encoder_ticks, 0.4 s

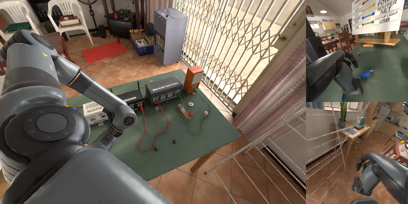R joints 92 85 -79 123 -92 115 -8, 415 -268 284, 28 -2 -96, -40 -91 -9, 7, tips 17 30 107, 25 63 109, 6 44 75, -13 40 67. L joints 63 87 -118 114 -83 86 54, 138 379 25, -33 41 -85, 94 23 -25, 19, tips 15 -19 108, 26 -66 109, 6 -44 75, -13 -40 66. Torso joints 664. Base. Head 35 50. Camera 113 44 614, 53 37 -77, 57 -82 0
3094,3020,1145,3451,1000,3354,1957,7,17,30,107,25,63,109,6,44,75,-13,40,67,2763,3033,702,3350,1109,3022,2660,19,15,-19,108,26,-66,109,6,-44,75,-13,-40,66,664,0,0,2048,2446,2618

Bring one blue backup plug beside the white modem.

3093,3021,1145,3452,1000,3353,1957,8,17,29,107,25,63,109,6,44,75,-13,40,66,2768,3209,715,3485,1014,2886,2644,12,17,-27,108,26,-67,109,6,-44,75,-13,-40,67,664,0,0,2048,2446,2618
